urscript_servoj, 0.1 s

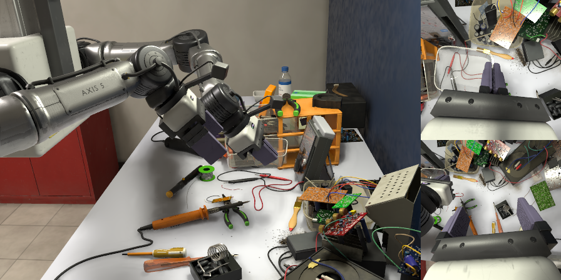R joints 106 64 -96 122 71 -69 -127, 526 -280 1037, 61 11 -79, 17 -98 0, 94. L joints 95 -3 -104 75 58 -79 -104, 623 -100 920, 62 11 -77, -8 -97 -21, 3. Torso joints 238. Base. Camera 633 -940 1322, -15 91 -39, 99 14 -7
servoj([1.8526, 1.1213, -1.6692, 2.1359, 1.2461, -1.2034, -2.2196]) # right
rq_move(1) # right
servoj([1.6524, -0.0564, -1.8139, 1.3070, 1.0148, -1.3718, -1.8132]) # left
rq_move(248) # left
set_torso([0.238])
set_base([0.000, 0.000, 0.0000])

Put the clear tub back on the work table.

rq_move(0) # right
servoj([1.5933, -0.0882, -1.8704, 1.2386, 0.9806, -1.3117, -1.7898]) # left
rq_move(255) # left
set_base([0.000, 0.000, -0.0001])
